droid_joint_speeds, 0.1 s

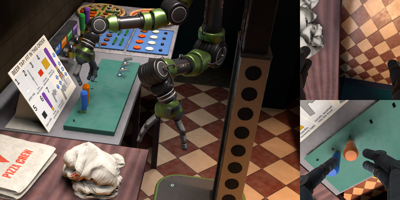R joints -29 20 70 23 -56 142, 559 87 128, 0 0 -100, -50 -86 0, 42, tips 0 -30 146, 12 29 147, -12 29 147. L joints 60 -12 115 -36 -110 -66, 183 517 166, 10 17 -98, -100 -1 -10, 126, tips 0 75 145, 12 -74 147, -12 -74 147. Torso joints 812. Base. Camera 107 1697 994, 9 -86 -50, -99 -14 6

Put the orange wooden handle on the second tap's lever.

[0.00, 0.05, -0.26, 0.10, 0.15, -0.20, 0.66, 0.000, 0.000, 0.000, 0.000, 0.000, 0.000, 0.000, 0.000, 0.000, 0.00, 0.00, 0.00, 0.00, 0.00, 0.00, 0.00, 0.000, 0.000, 0.000, 0.000, 0.000, 0.000, 0.000, 0.000, 0.000, 0.000, 0.000, 0.000, 0.00]
